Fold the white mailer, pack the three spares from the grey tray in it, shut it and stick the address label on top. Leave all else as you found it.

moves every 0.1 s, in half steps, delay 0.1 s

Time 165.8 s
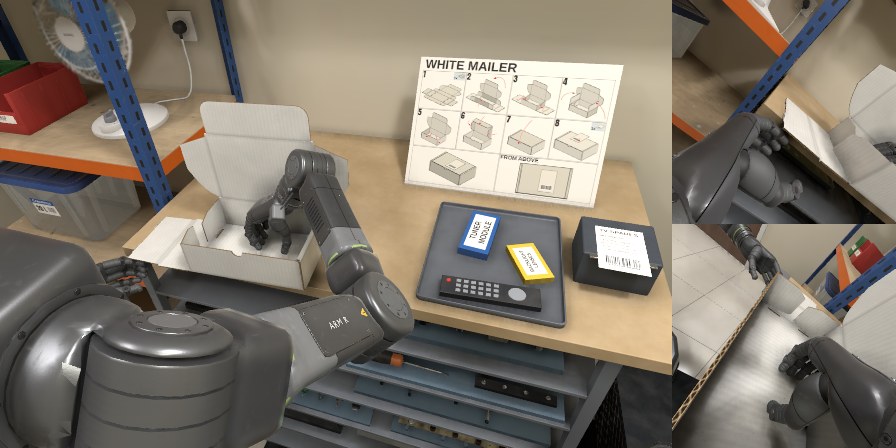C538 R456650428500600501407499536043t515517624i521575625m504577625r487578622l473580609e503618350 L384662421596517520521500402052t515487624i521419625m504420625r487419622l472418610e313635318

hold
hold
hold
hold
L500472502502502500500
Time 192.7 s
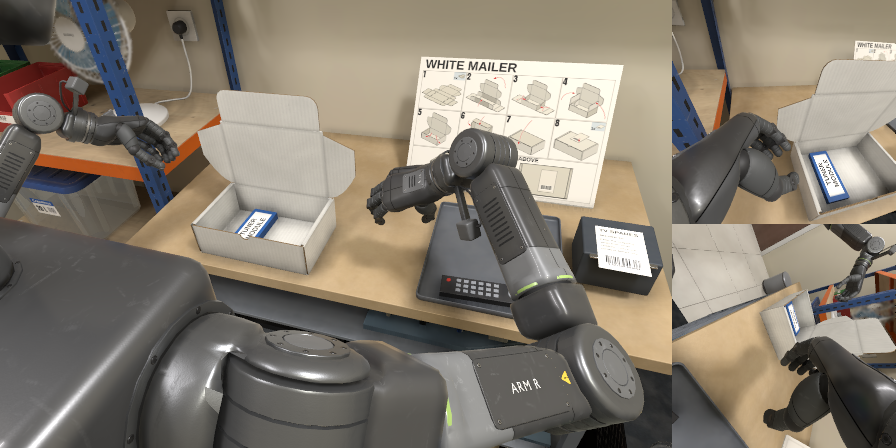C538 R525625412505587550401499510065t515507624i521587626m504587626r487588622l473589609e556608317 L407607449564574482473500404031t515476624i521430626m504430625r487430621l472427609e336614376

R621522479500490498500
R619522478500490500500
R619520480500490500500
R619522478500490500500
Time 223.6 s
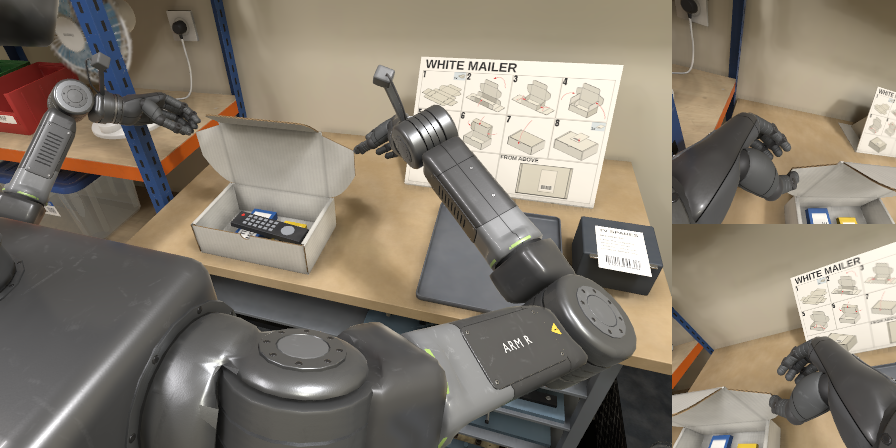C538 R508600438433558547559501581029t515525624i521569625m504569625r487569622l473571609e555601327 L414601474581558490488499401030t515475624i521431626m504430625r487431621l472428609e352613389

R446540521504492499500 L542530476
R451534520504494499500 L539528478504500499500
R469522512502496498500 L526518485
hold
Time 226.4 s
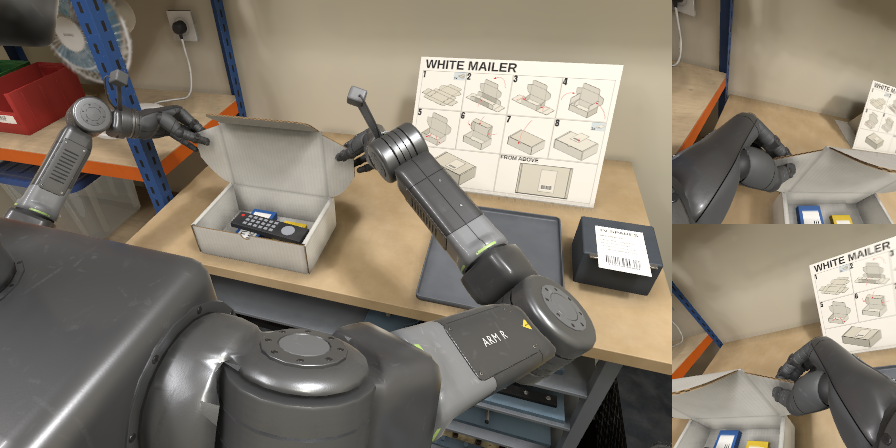C538 R497607443432557545554498584000t515537624i521551624m505551625r487552622l472550610e549606332 L422607470581557491488501401000t515463624i520451625m504449625r488447621l472451609e354618385

R476502468500550500500 L499504459500450500500
R470502469500550500500e457534521 L505504456500450498500
R465502474500550502500e446530534 L513504456500450498500i500509497
R459502479502550502500e435526546 L521504457498452498500
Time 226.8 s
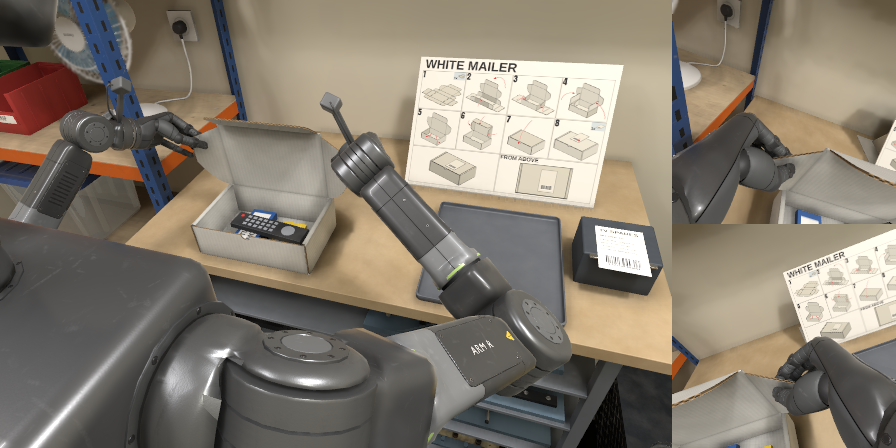C538 R495607439447558563576498565000t515538624i521551624m505552625r488553622l472550610e544612333 L421607465580557515518501402000t514463624i520451625m504448625r488446622l472451609e350625378

R454502484502550502500 L529504459498452500500
R453502490502550502500 L535504462498452500500t503484494i500513495m500504498
R453502498500548502500i499492497 L540502468500452498500
R455502501500546500500 L541502472500454498500
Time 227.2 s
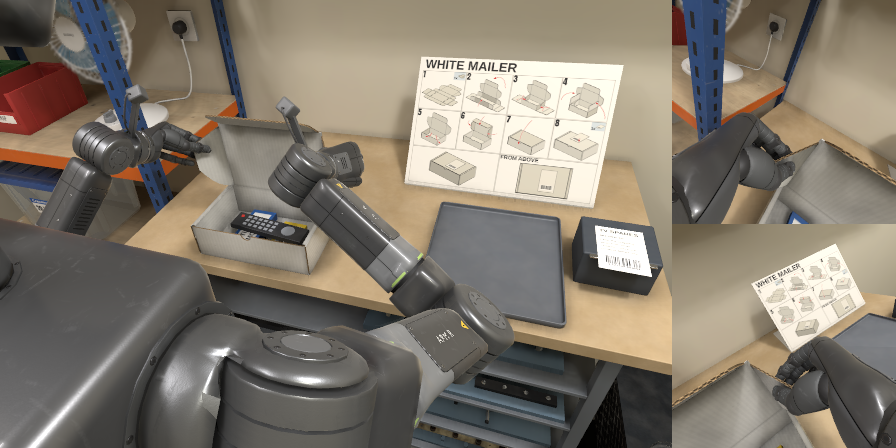C538 R488607436471556577593499536000t516538624i521553624m505551625r488550621l472550610e530617342 L424607459571557541550501413000t516461624i521448626m504448625r488448621l472451609e360632374

R467502501500530500500t499514495i499492497m500495498 L533500480500470498500
R480502500 Lt498483494i496514495m500501500
hold
hold
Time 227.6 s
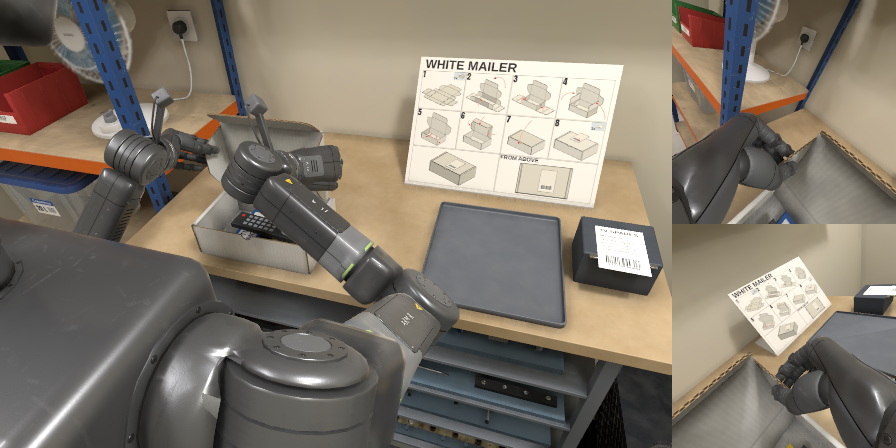C538 R484607436490556582599499513000t517539624i521554625m504552625r488549621l472550610e518618350 L428607456560556557569500427000t518462624i523447627m504450624r488448621l472451609e372636374

hold
R498502500500488502500t499506498i500495499m500497499e520494494 L504502499500512500500t500492497i500508497m500501499
R504502499500478502500t501500500i500499500m500499500 L497502503500522500500t501500500i501500500m500501500
R510502500500474500500t500499500i500501500m500501500r500501500l500501500 L492502507500526502500t500501500i500499500m500499500r500499500l500499500
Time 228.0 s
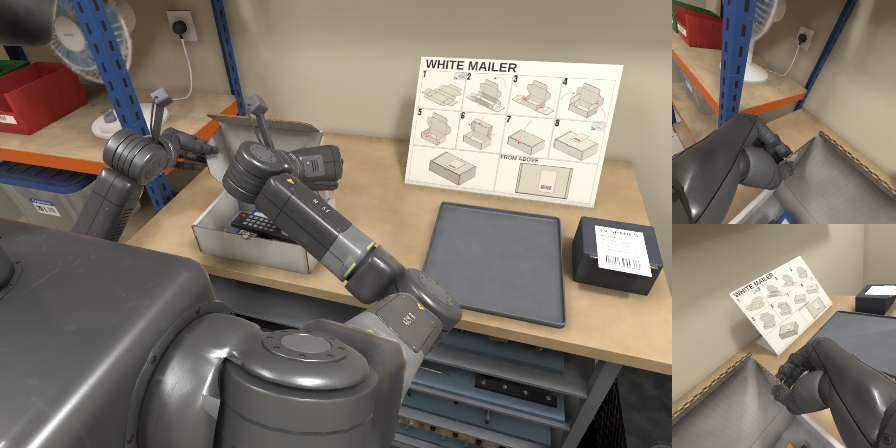C538 R485607436487556582599499516000t517538624i521555626m504552626r488549621l472550610e519617349 L427607457562556555566501425000t517462624i521446626m504449625r488448621l472451609e371636374

R515504499500472500500t500501500i500499500m500500499 L492502509500526502500
R516504499500474500500t499500500i500500499m500501500l500501500 L490502508498526500500t499500500m500498500r500498500l500498500
R519502498500476500500t499501500i500499499 L488502510498524500500t500498499m500499500r500499500l500499500
R518502500500476500500t499494500i500505499m500507500r500507500l500507500 L488502510500524500500t500504499i500493500m500494500r500494500l500495500
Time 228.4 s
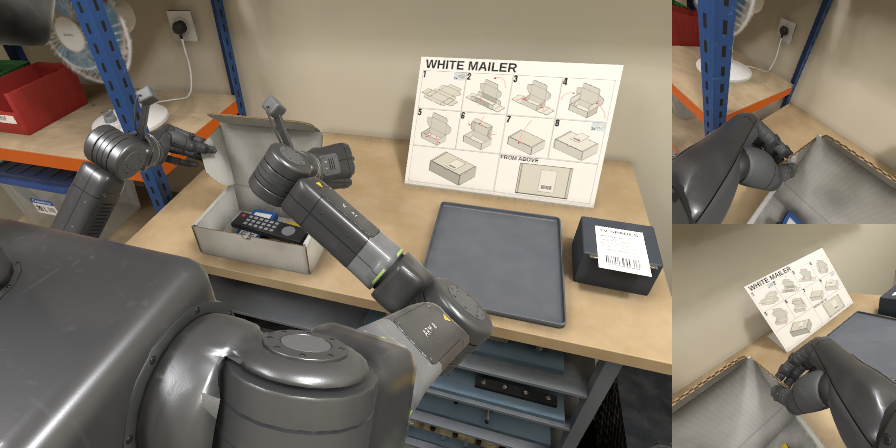C538 R487607436474556578595499533002t517537624i521556625m504553625r488550621l472551610e527617344 L425607458570557543552500415002t517464625i521447626m504447625r488446621l472450609e363634374

R521498496500476500500t499497500i500503500m500507500l500505500 L484500509502522500500t499502499i500489501m500497500r500497500l500494500
R529484478500480500500t499492500i500509500m500511500r500512501l500513500 L467484499500520500500t498507500i500486497m500492500r500493501l500488500
R536468456500486500500t499497500i500504500m500504500r499506501l500506500e556480465 L447466491500514500500t498503501i500494498m500497501r500497501l500493500
R542458446500488500500t499492500i500507500m500507500r499509501l500508500 L436454484500512500500t499507501i500496499m500492501r500492500l500492500
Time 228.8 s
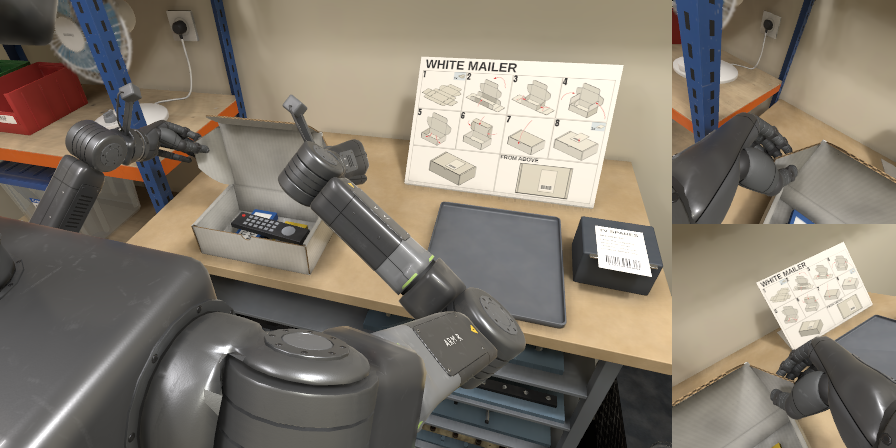C538 R491605434462557573589499546016t516531624i521563625m504563625r488561621l472561610e535617339 L421605459576557533540500408016t516468624i521435625m503441625r488440621l472440609e356631374

R541460453500486500500t499496500i500502500m500502500r500504500l500506500 L441460488500514500500i500500501l500493500
R534476485500476500500t499492500i500506500m500507500r500508500l501509500 L466476507500524500500t500510500i500495501m500490500r499490500l500490500
R526492520500464500500t500497500i500502500m500502500r500503500l500505500 L494492529502536500500t500502500i500501500m501498500r499498500l500496500
R522502539500458500500t500493500i500506500m500507500r500507500l500508500 L511502543502540500500t500506500i500496500m501495500r500495500l500494500
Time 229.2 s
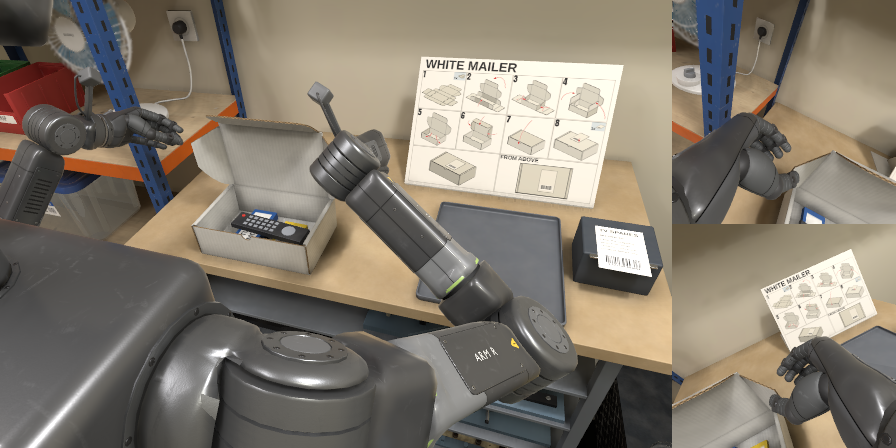C538 R498599427453557568582499557029t515524624i521569625m504568625r488569622l473570610e546612331 L412599458579557523527501404030t515477625i521431626m504432626r488431621l473430609e346625374

R521504545500458498500t500498500i500502500m500503500r500503500l500504500 L515502546502542502500t500501500i500499500m500499500r500499500l500498500
R520504543500460498500t500495500i500505500m500505500r500506500l500506499 L515502544500542502500t500507500i500493500m500493500r500493500l500493500
R518502541500458500500t500498500i500502500m500502500r500502500l500502499 L516502542500540500500t500500499i500499500m500499500r500499500l500499500
R518502541500458500500t500496500i500504500m500504500r500504500l500504500 L516504542500540500500t500505500i500494500m500494500r500495500l500495500
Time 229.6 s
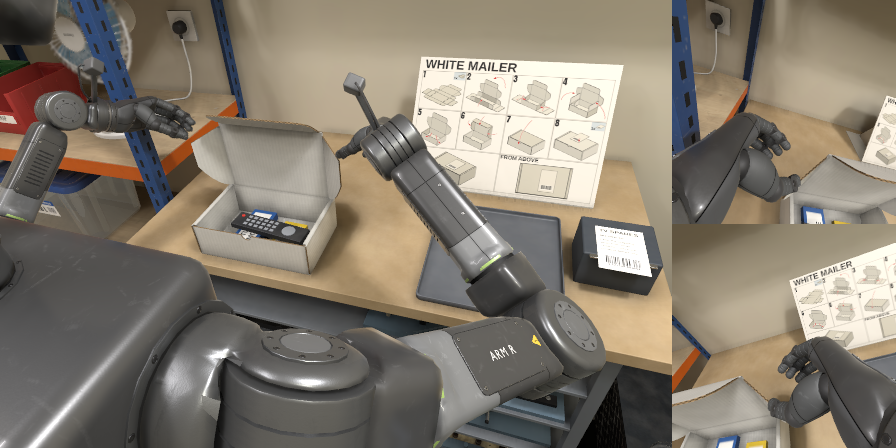C538 R501599436437558552562499578038t515520624i521573625m504574625r488574622l472576609e551607328 L414599467582557499498501400038t515481625i521427626m504427626r487427621l473425609e347618382

R516504542502460500500t500498500m500502500r500502500l500502500 L516504540502540500500t500500499i500499500m500499500r500499500l500499500
R512512541502462500500t500497500i500503500m500503500r500503500l500503500 L518510539502538500500t500503500i500495500m500495500r500495500l500495500
R506524538500468500500 L520522531502532500500t500502500l500497500
R496550528500480498500e480504524 L525550516502520500500
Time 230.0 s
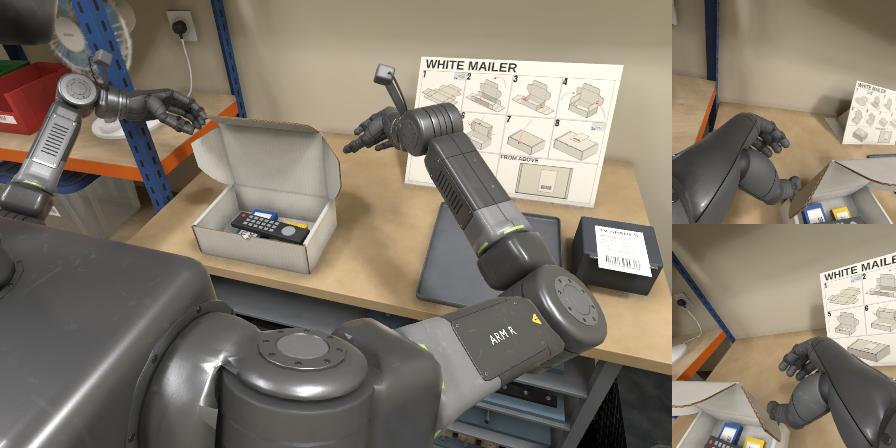C538 R503601444425557533539499592045t515517624i521577625m504577626r488577622l472580609e551602332 L418600474579557477472501404044t515482624i521424626m504424626r487423621l473421609e355610392

R484570519e479520512 L526570503
R484558507e485522503 L519560496
R491524502e493508503
hold
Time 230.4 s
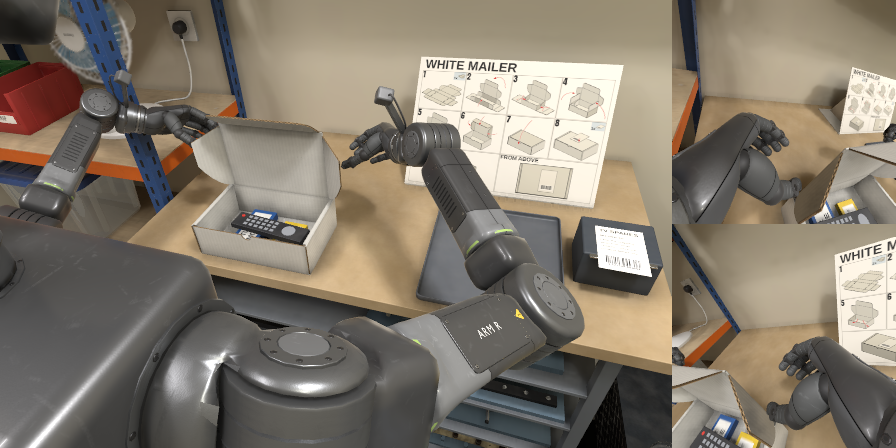C538 R501611447423558528533498594046t515516624i521577625m504578626r488578622l472580609e547604336 L422611475577557473466502406047t515484624i521422626m504422626r487422621l473420609e361611394

R500502498
hold
hold
R495502493t500503500i500498500m500497500r500497500l500497500 L500500490t500497500i500504500m500504500r500503500l500503500
R492500488500500502500t501506499m500498499r500494500l500494500 L501500484t500493499i500504499m500502499r500507500l500506500
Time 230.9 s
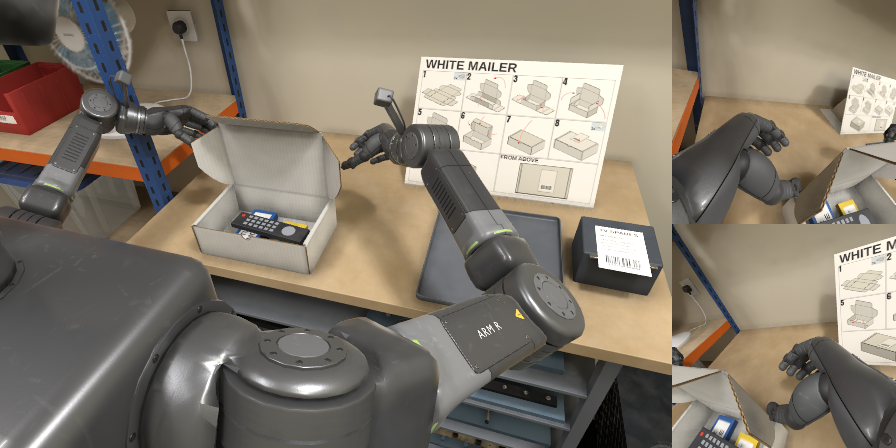C538 R501611447423558528533498594046t515516624i521577625m504578626r488578622l472580609e548604336 L422611475577557473466502406047t515484624i521422626m504422626r487422621l473420609e361611394

R491500486t501519497i500492499m500495499 L500502480498498500500t500497500m500502500r500502500l500502500
R491500486t500503500i500496500m500495500l500496500 L502500480t500496500i500506500m500505500r500505500l500505500
R491502486498498500500t500500501i500497500r500496500l500496500 L502502480498500502500t500497500i500504500r500505500l500505500
R489502485t499498502i500498501m500496501r500495500l500495500 L502500480i500504500m500506500l500505500
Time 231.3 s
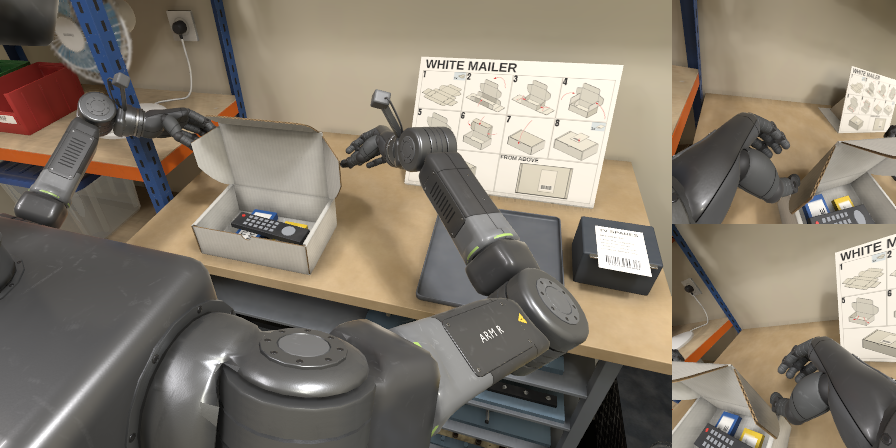C538 R499611445423557528534499594030t515526623i521571625m504572625r488572622l472574609e548605334 L422611472578557474467501406036t515478624i521429625m504427626r487428621l473426609e359614391

R488500487i500497501m500496500 L502502480498500502500t500497500i500504500m500505500r500504500l500504500
R488502489t500501500i500500501m500499500r500501500l500501500 L504502480t499500500i501500500m500501500r500499500l500499500
R486502491500500502500t500498500i500501500m500501500 L508500483i500499500
R483502492m500502500r500503500l500503500 L512500484t500503500i500496500m500496499r500496500l500496500
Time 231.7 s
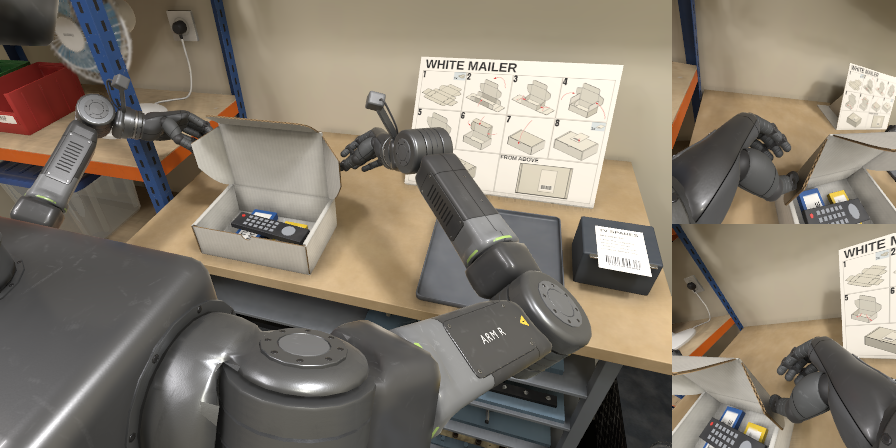C538 R497611443423558527533499594028t515526624i521570626m504569625r488569622l472571609e549605334 L423611469577557473467500406029t514475624i521431625m504432626r487431621l473429609e357615390

R483500494t500494500i500503500m500504500r500504500l500504500 L514502484t501505500i500496500m500496499r500496500l500496500
R480500496i500501500m500502500r500502500l500502500 L516502483t501505501m500497500
R474500499t501491500i500505500m500506500r500505500l500505500 L521500480t502508501i500495500m500495501r500495500l500495500
R467500501t502495500i500501500m500502500r500501500l500502500 L527500477i500498500m500497500r500497500l500497500
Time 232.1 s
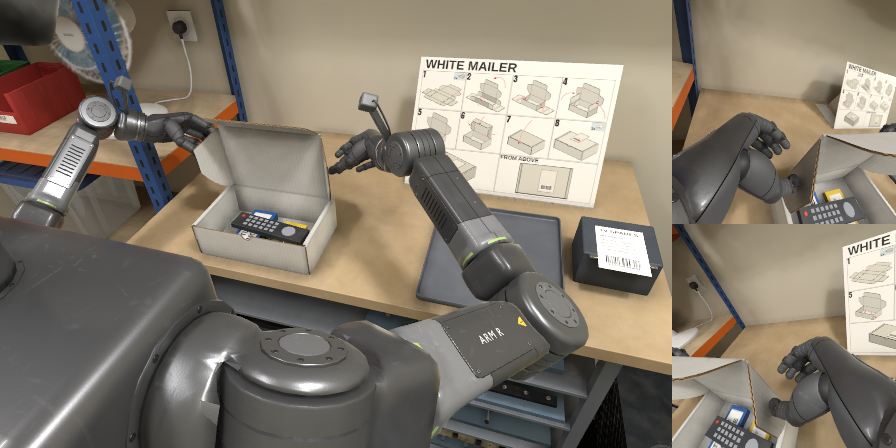C538 R493611442422557527533500594036t514521624i521572626m504572625r488573622l472575609e548606334 L425611466577558473467500406038t514480624i521427625m504427625r487427622l473425609e357617388

R461502502502500502500t502495500i500502500m500502500r500502500l500502500 L534500476499500496500i500499500m500498500
R458502503503500507500t502502500i500497500m500497500r500497500l500497500 L538502477498500491500t502497500i500503500m500503500r500503500l500503500
R460502508504500511500t502507499i500496499m500498499 L539502482496500489500t502493499i500502500m500501500r500504500l500504500
R465502511503500513500t503516498i500492498m500496499r500495500l500495500 L536504485496498489500t503484497i500506499m500503499r500505500l500505500
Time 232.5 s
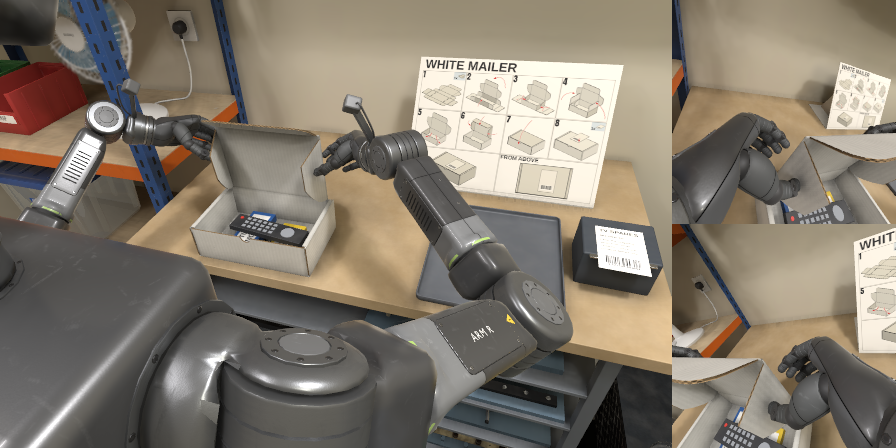C538 R486611443421555527532500595040t513518624i521573626m504573625r488573622l472575609e545607336 L432611462579555472467500406041t513482624i521426625m504426625r487426622l473424609e358619387

R473504513504500511500t504527494i499487497m500494498 L532504493496498489500t504474493i500512497m500506498r500505500l500504500
R477504512504500511500t503524493i499488497m500494498r500496500l500496500 L528504496496500489500t503477494l500503500
R481502512504500509500t502515495m500496499 L525502499496500489500t502487497m500505499l500502500
R485502511504502509500t501511497i500486497m500495500r500494500l500494500 L520500500498500491500t501493499i499509499m500504500r500504500l500504500
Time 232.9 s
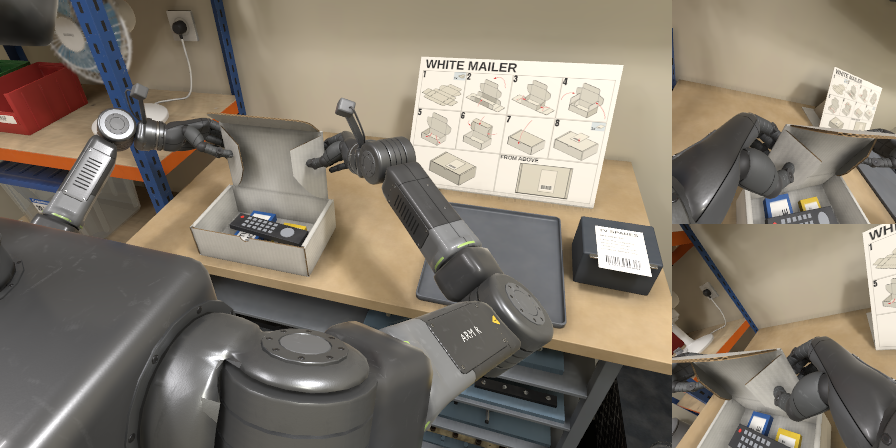C538 R480611446417548528532500595011t515539620i520564624m504567623r488568622l472571609e541610338 L438611461583548471467500406013t515462620i521435623m504432623r487431622l473429609e362622386

R490500510503502507500i500487497m500495500 L516500499499500494500t501494499i499509499m500504500r500504500l500505500
R490500508503500507500t501509497i500488496m500494499r500495500l500495500 L514500501499500496500t501493498i500509498m500505500r500505500l500505500
R490500508t502513495i500487496m500494499r500495500l500495500 L514502503499500496500t501490497i500508498m500505500r500504500l500505500
R490500508501500504500t503514494m500495499 L514502501499500496500t502488496i500509497m500505499r500504500l500504500
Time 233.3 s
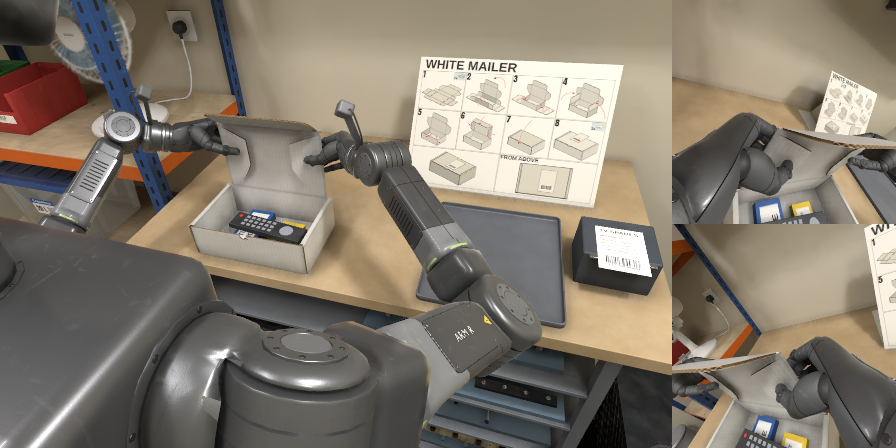C538 R479611449415543530533500594003t514542620i520559623m504561623r488562622l472564609e539612339 L440611462585544471467500405005t515459620i521440623m504438623r487436622l473434609e364623386

Rt503516494i500485495m500495499r500497500 L513502499t503487495i500511497m500504499r500503500l500503500
R489500502t503518493i499484494m500495499r500497500l501498500 Lt503486494i500512496m500505498r500503500l500502500
R488500499502498500500t504520491i499483493m500494498r500494498l501497500 Lt503485494i499513496r501504499l500502500
Rt504521490i499481492m500493497r501494497l500497500 Lt504483493i499514495m500506498r501505498
Rr501494498 Lt504482493i499515495
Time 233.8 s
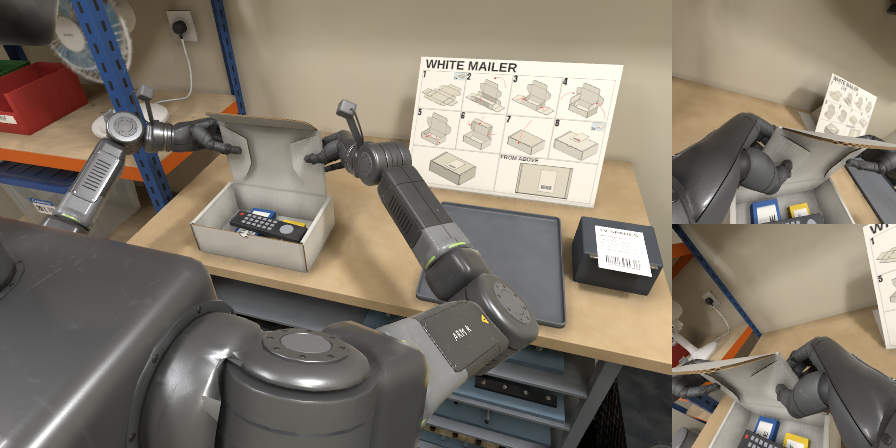C538 R479611450415542530534500594001t514542621i520558624m504559623r487559622l473559609e538612340 L441611463586543471468500405004t514458620i520440624m504439623r488439622l473439609e365623386

R489500496500498500500t502511496i500491497m500497499r500497499 L508502491t504481492i500513495m501507498l500502500
R491502494498498498500t501500500i501500500m500501500r500501501l501501500 L506502491500502502500t503487495i500510497m501505499r500503499
R494502491i501501500l500502500 L502502490t502493497i500505498m500502499r500501500l500501500
R496502491499498496500t500499500i501501500m500502500r500502500l500503500 L500502490501502504500t500500499i499500500m499500500r500501500l500499500
R502502490t500501499m501500500r500500499l500501500 L493502492t499500500r500499500
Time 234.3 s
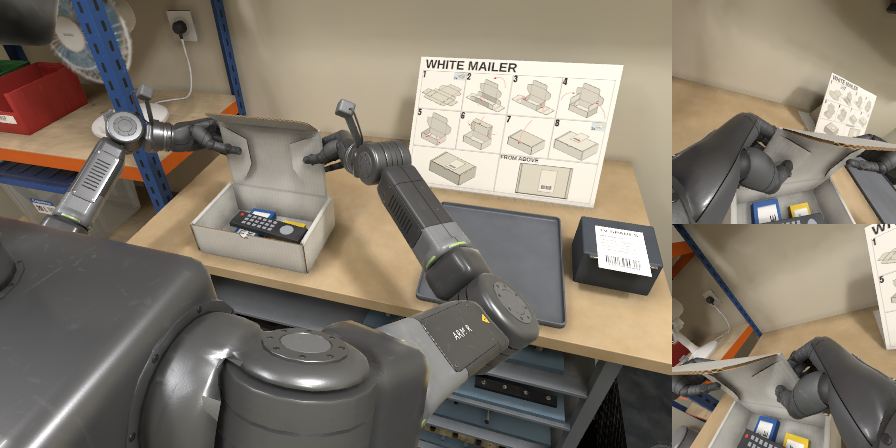C538 R479611449415543530533500594005t513540621i520559624m503560623r487559623l473560609e538612340 L441611462585543470467500405004t514459621i521440624m504440624r488439622l472439609e365623386

R506500491499500496500t500501500m500501500r500501500l500501500 L491502494503500505500t500501500i500499500m500499500l500498500
R511500488499500496500t501495500i500505500m500505500r500505500l500507500 L487502495503500507500t500499500
R515500487497500493500t501486502i500512500m500512501r500510499l500512500 L482500496502500509500t500500499i500499499m500499499r500499500l500498500
R518500483496500491500t502489501i500509500m500506501l500508500 L478498499502500509500t500504500i500496500m500496499r500495499l500495500
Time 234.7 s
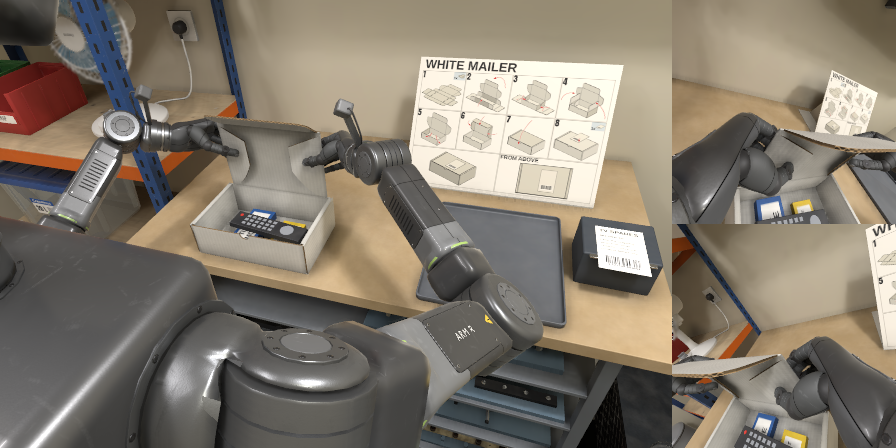C538 R479611448416546529532500595010t513537622i520562625m504562624r487562622l472563609e540611339 L439611461584546471467500406009t514462622i520438624m504437625r488437622l473437610e364623386

R520498484496500489500t502484501i500510500m500508501r500510499l500509500 L473498500504500509500t500516502i500487501m500488500r500487499l499487500
R526498485496500489500t501490501i501504501m500504501r500505500l500505500 L471498504504500511500t501513502i501491501m500492501r500493500l500492500
R532498484497500487500t500490501i501507501m500509500r500507500l500508500e524476491 L466498507505500513500t501517502i501490501m500491501r500492500l500491499
R548494484496500489500t500497501i500504501m500505500r500504500l500505500 L454496517504500511500t501512501i500496500m500497501r500497500l500496499
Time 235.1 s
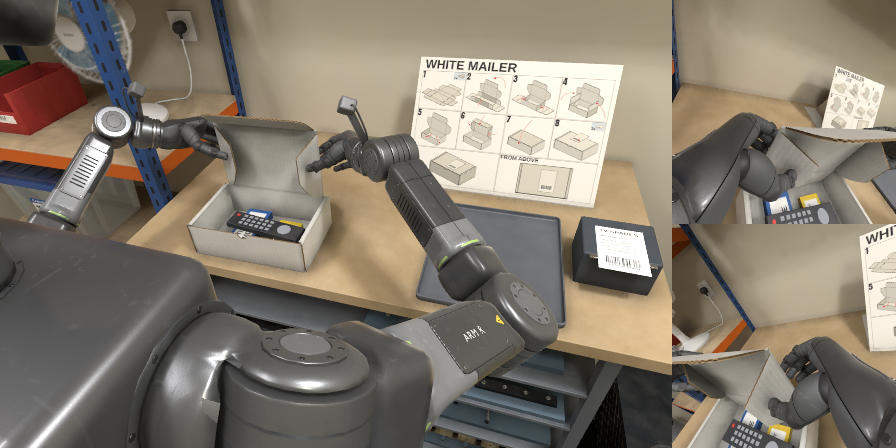C538 R484611445419552528533500595039t515519624i521574625m504573625r487574621l472575609e543609337 L434611462581552472467500406032t514475623i521428625m504428624r488428621l472427610e360621387

R572488480497500493500t500496500i500505500m500505500r500506500l500506500 L435490527503500507500t501515500i500493500m500492500r500492500l500492500
R569488482499500496500t500498500 L437486528501500504500t500505500i500496500m500495500
R539494488r500502500 L465490513t500501500l500496500
Lt500497500
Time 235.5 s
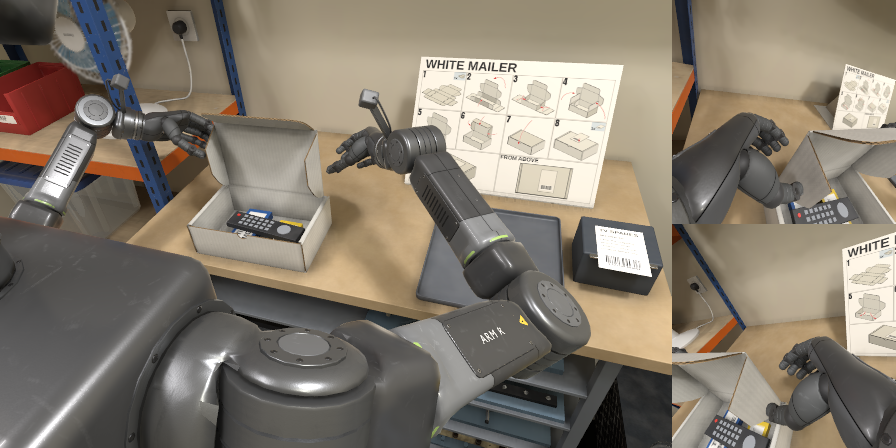C538 R495609442422557527533500594050t515514624i521580626m504580625r487580621l472582610e549605333 L423609467578557473467500406055t515490624i521420625m504420625r488420622l472418609e356616389

hold
hold
hold
hold
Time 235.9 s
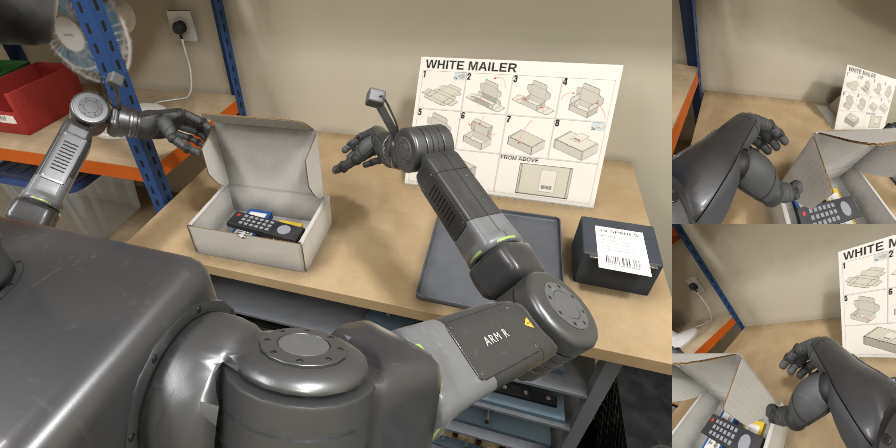C538 R497609441423557527533500595051t515513624i521580625m504580625r487581621l472583610e550605332 L422609467577557473467500406052t515487624i521420625m504420625r488419622l472417609e356615389

hold
L502500498
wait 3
R503512497500492498500t500497500i500503500m500504500r500503500l500503500 L498456498502500511500t500501500i500499500m500499500r500499500l500499500
R507526495500484498500i500502500m500503500r500502500l500502500 L496412499503500523500t500502500i500498500m500497500r500498500l500497500
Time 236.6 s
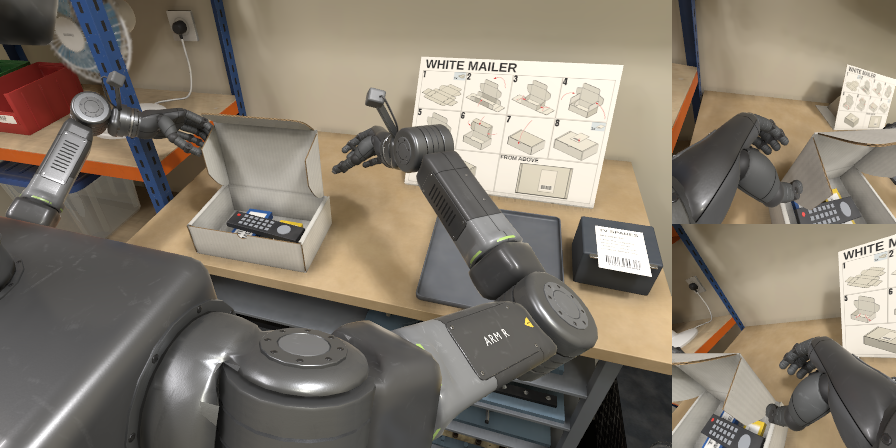C538 R497609441423557527533500595051t515513624i521580625m504580625r487581621l472583610e550605333 L422609467577557473467500406052t515487624i521420625m504420625r488419622l472417609e356615389

R509534494499480496500t500494500i500505500m500506500r500506500l501503500 L498380500504502531500i500498500r500498500
R511536494499480496500t500498500i500502500m500502500r500502500l500502500 L509392496503502533500t500502500i500498500r500498500l500498500
R509534496501480496500t500494500i500506500m500506500r500506500l501503500 L539408488503502535500i500498500r500498500
R509536494501480496500t500498500i500502500m500502500r500502500l500503500 L574436479504502540500t500502500i500498500m501498500r500498500l500499500
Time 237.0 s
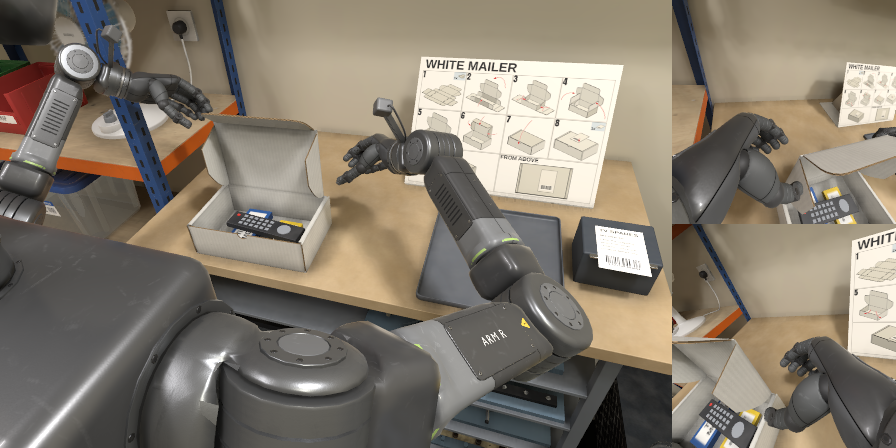C538 R498615440422560517521500598061t515509624i521585625m504585625r487586621l473587610e549605333 L422590467566571473466495406056t515489624i521418625m503417625r487417622l472414609e357601398

R509532494501480496500t500493500i500507500m500506500r500507500l500506498 L600466472504504540500l500499500
R509534494499480496500t500498500i500502500m500502500r500502500l500503499 L611484470504504540500t500502500i500498500m500498500r500498500l500498500
R507536495499480496500t500493500i500507500m500507500r500507500l499507497 L615494469504502538500l500499500
R500538498499480496500t500497500i500502500m500502500r500502500l500503499 L613494469505502536500t500502500i500498500m500498500r500498500l500499500
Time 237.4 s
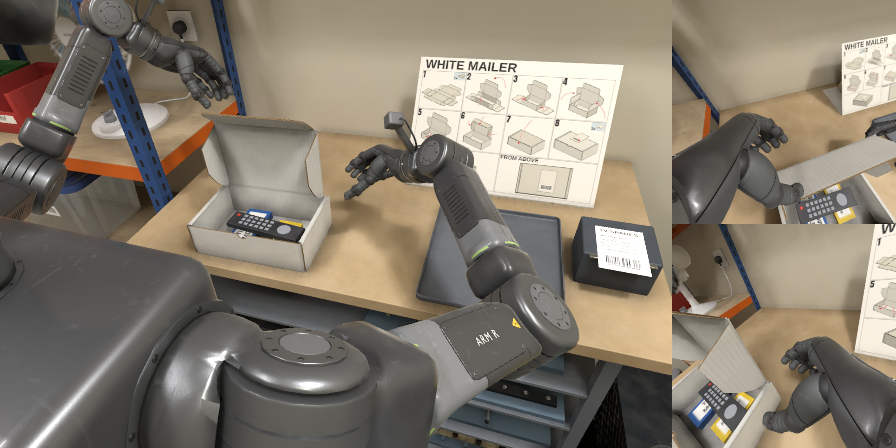C538 R500622439421561506507499600072t515503624i521591626m504590625r487591621l473591608e546607335 L438582463544586474467488406060t515491624i521416625m504415625r487415622l472412609e370588405

R487546501499482494500t500493500i500507500m500507500r500507500l499506497 L615494467505502536500m500499500
R467554503501484496500 L609500468505502536500m500499500l500499500
R441562508500490498500 L589520474504502529500
R426562511l500504498 L561540480502502521500
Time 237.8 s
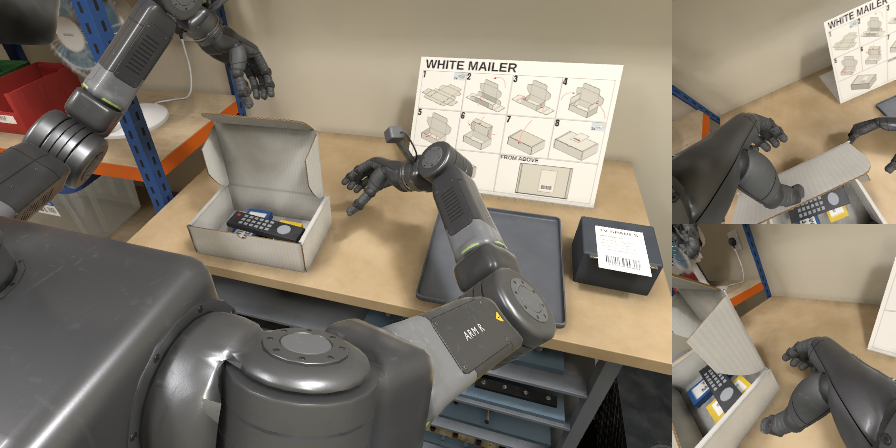C538 R498631439423564496494500600086t515496624i521598626m504597625r487598622l473595607e541609339 L460581457520595476469483406064t515492624i521414625m504414625r487413622l472411609e390577408

R438542501 L531536490
R463520490e499508494
R489504485 L498502498502500500500
hold
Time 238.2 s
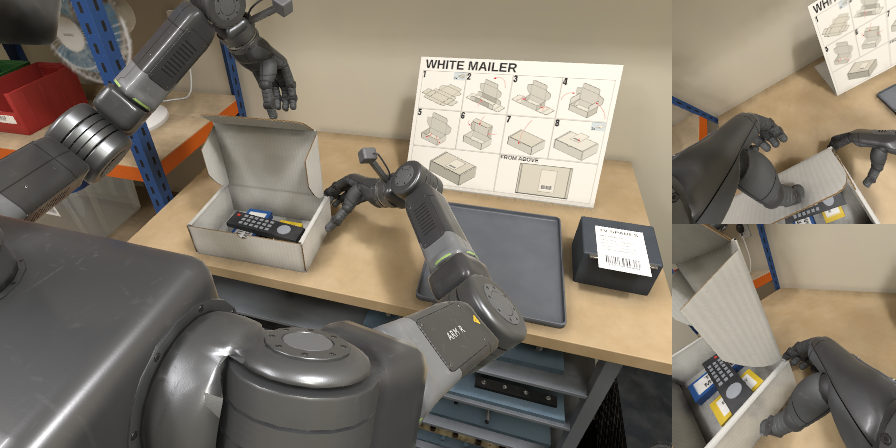C538 R487639440423564494492500600088t515495624i521598626m504598625r487599622l473596606e536613341 L468587455511597476470480407064t515493624i521414625m504414625r487413622l472411609e398576407

hold
hold
hold
hold
hold
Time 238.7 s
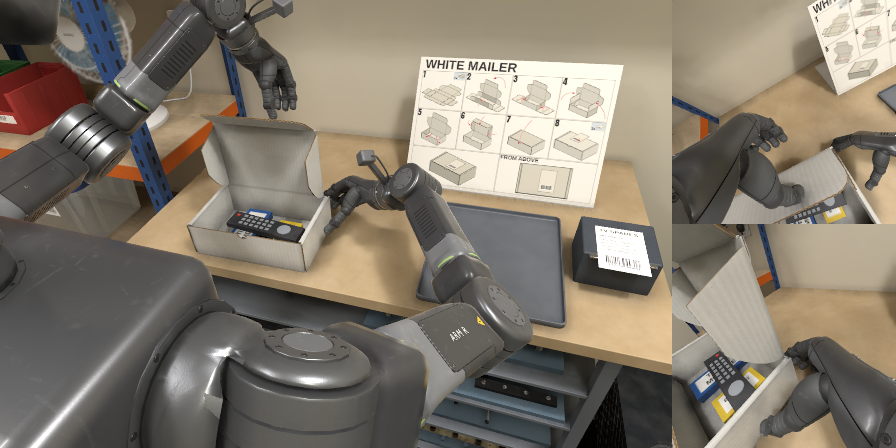C538 R486639439423564495493500600088t515495624i521599626m504598625r487599622l473596606e537613340 L468587455511597477470481406064t515493624i521414625m504414625r487413622l472411609e398576407

R498500500
R496500499
hold
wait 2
L493518484l500501500
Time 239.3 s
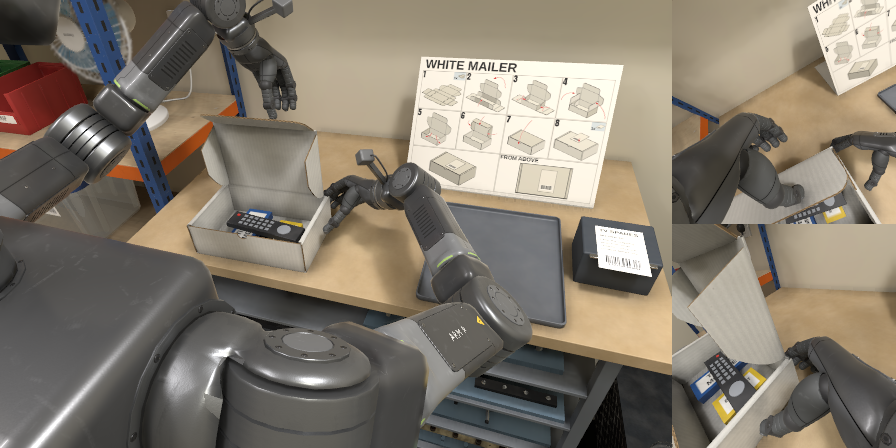C538 R486639439423564495493500600088t515495624i521599626m504598625r487599622l473596606e537613340 L468587455511597477470481406064t515493624i521414625m504414625r487413622l472411609e398576407

L488534471t500498500r500501500
L486546462t500499500i500501500m500501500l500501500
L486546462t500497500i500503500m500503500r500503500l500503500
L488548461t500495500i500502500m500501500e470538496
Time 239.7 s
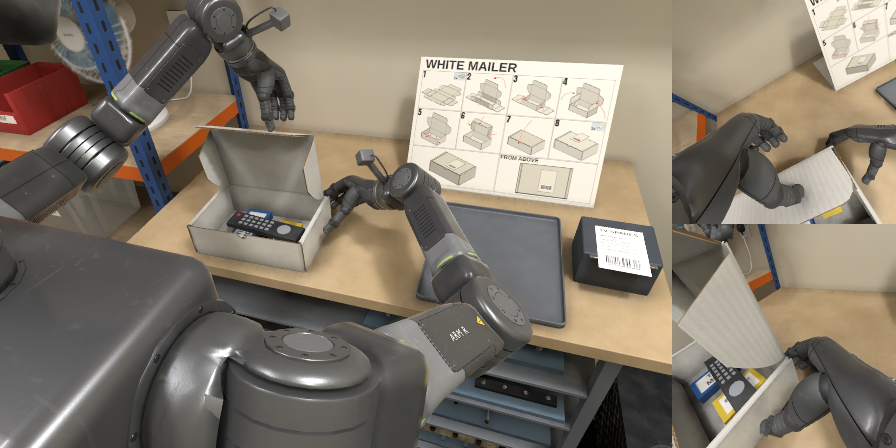C538 R486639439423564495493500600088t515495624i521599626m504598625r487599622l473596606e537613340 L466592451511597477470481406063t515492624i521414625m504414625r487414622l472412609e394582407

L487546463t500487500i500505500m500503500r500505500l500504500
L487542463502500498500t501475497i500511499m500506499l500503500
L487540465507500497500t502472495i500514499m500508499r500505500l500504500
L487538463513500495500t502474493i500514498m500509499r500505500l500505500
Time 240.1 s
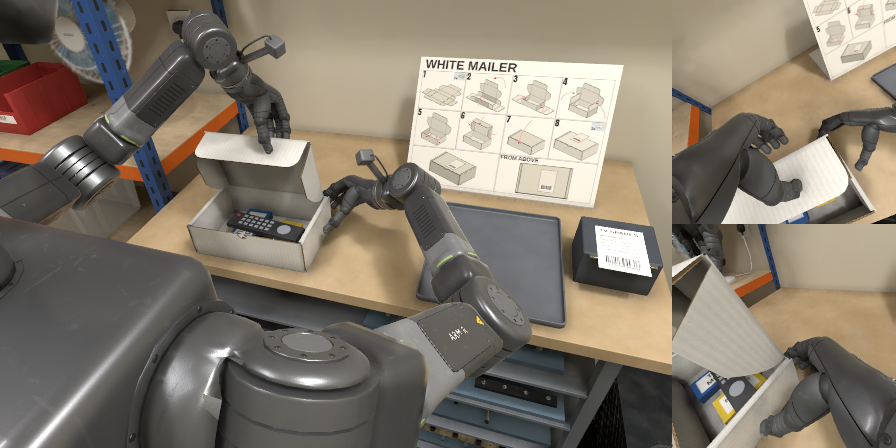C538 R486639439423564495493500600088t515495624i521599626m504598625r487599622l473596606e537613340 L464600444511597478470482406047t516481624i521421625m504418625r487419622l473417609e388590406

L489538463518500494500t499512502i500497501m500501501r500502500l500502500
L488540461526500493500t498518503
L486540458533500491500t498519503i500494501
L486538458537500489500t499511501
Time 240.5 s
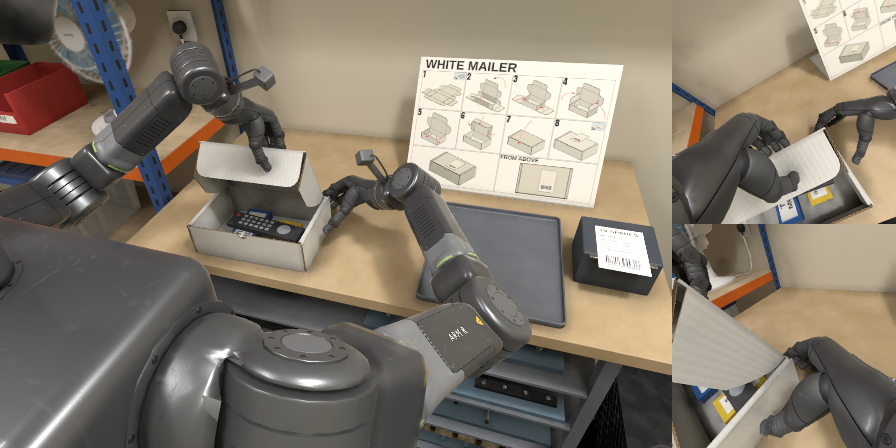C538 R486639439423564495493500600088t515495624i521599626m504598625r487599622l473596606e536613340 L462606437515598490470495405043t516481624i521423626m504422625r487422622l473420609e381598403

L486538458537500487500i500500499
L487540463537502487500t500493499i500503499r500505500l500504500
L489538465537502489500t501485499i500505500r500506500l500505500
R500502498 L493526476524500493500r500501500
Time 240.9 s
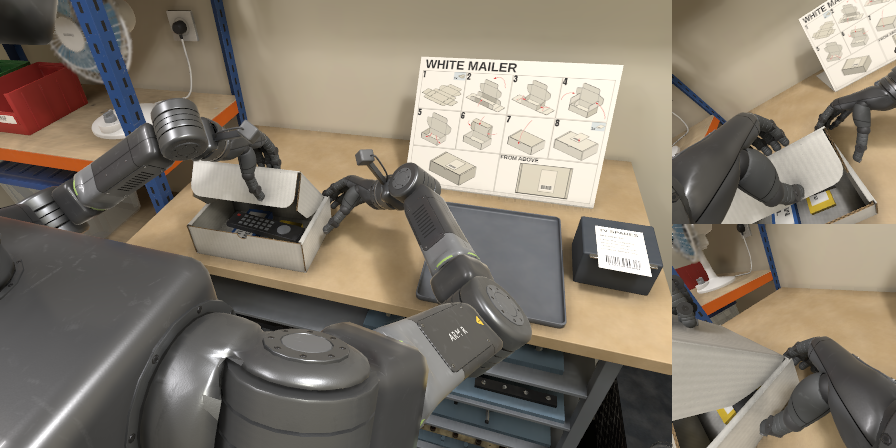C538 R486639439423564495493500600088t515495624i521599626m504598625r487599622l473596606e537613340 L460613430523596515470522407055t515492625i521423625m504422625r487422622l473421609e370608398

Lt500489499m500502500r500502500
L500506498502500498500i500504499r500503499
Lt500493499r500503499
Lr500501500
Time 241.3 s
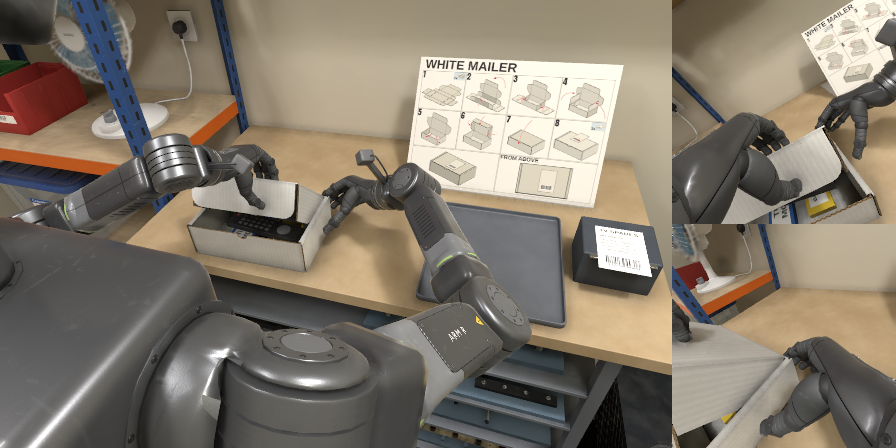C538 R486639439423564495493500600088t515495624i521599626m504598625r487599622l473596606e537613340 L459615428526593525471533410048t515485624i521424626m504421625r487422622l473425609e367612395

Li500503500
L497512493507500497500e489502496
L494528482522500492500t500495500i500502500
L491544474535500489500t500497500
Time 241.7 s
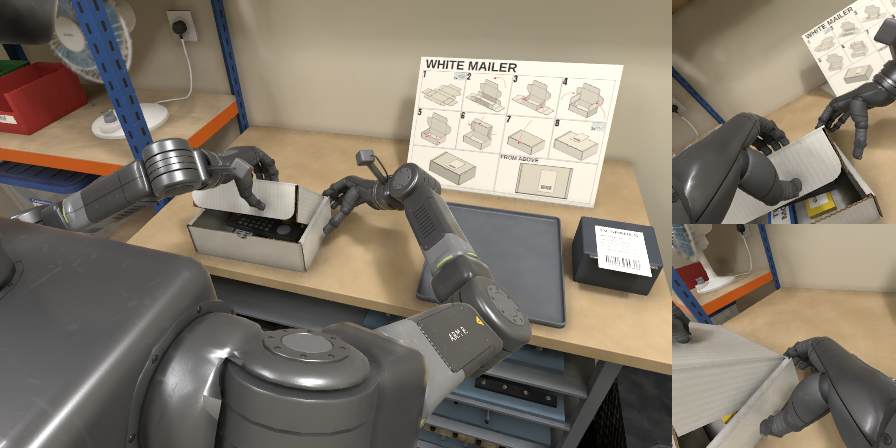C538 R486639439423564495493500600088t515495624i521599626m504598625r487599622l473596606e537613340 L459616427528592528471536411047t515485624i521424625m504422625r487422622l473425609e366612395

L492552472537500487500i500501500m500501500
L492546478533500489500t500498500
L494542482526500491500t500499500i500501500m500501500r500500499
L493530484513500497500t500501500i500499500m500499500r500499500l500499500
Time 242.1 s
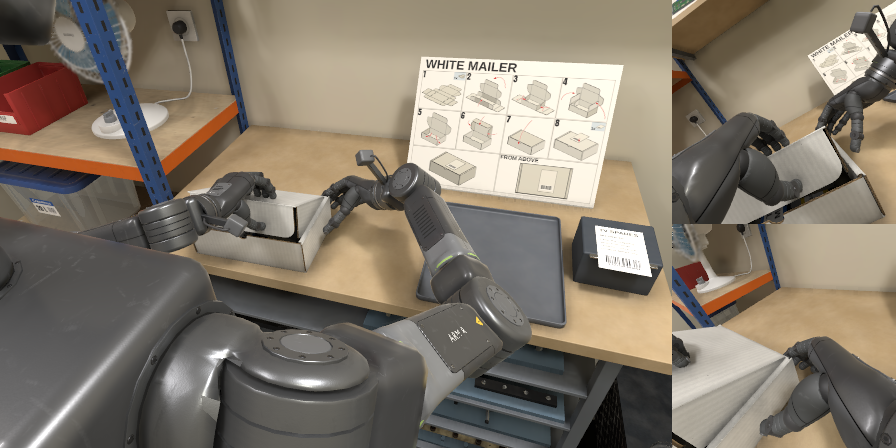C538 R486639439423564495493500600088t515495624i521599626m504598625r487599622l473596606e537613340 L457624423534580549475558422049t515486625i521423625m504422626r487422622l473425609e359620386

L492516488496500501500i500498500m500498500r500498500l500498500
L491504492485500505500i500499500m500499500e499486514
L491502492480500508500t500501500i500499500m500499500r500499500l500498500
L490508490482500506500t500505500i500494500m500495500r500494500l500491500
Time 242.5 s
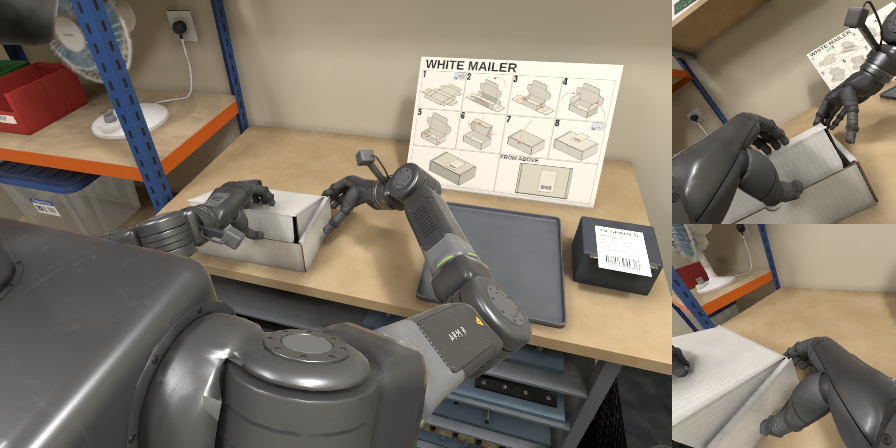C538 R486639439423564495493500600088t515495624i521599626m504598625r487599622l473596606e537613340 L456627421533582546474555421053t515487625i522420626m504418626r487419622l473423609e356621384

L490516488487500503500t500508499i500489499m500491499r500490500l500486499
L491528486496500501500t500504500i499493500m500496499r500494500l500492500
L491538484502500500500t500506500i499491499m500493499r500492499l500493499
L494546482504500499500t500505500i500497500
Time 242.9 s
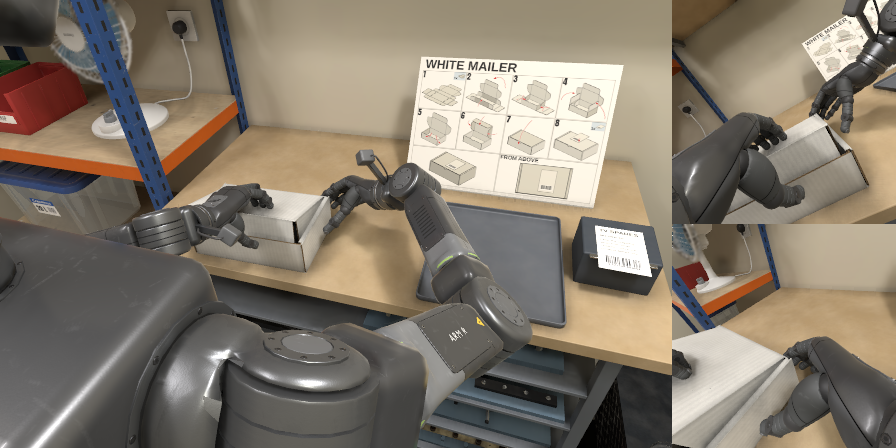C538 R486639439423564495493500600088t515495624i521599626m504598625r487599622l473596606e537613340 L455630419532586541473549417069t515494624i521410625m504409625r487409622l473411609e356621385

L495548485507500497500t500508500i500495500m499493500r500491499l500493498
L497546487507500497500t500505500r500494500
L498538491t500504500m499497500r500498500e493508486
L499526496r500502501
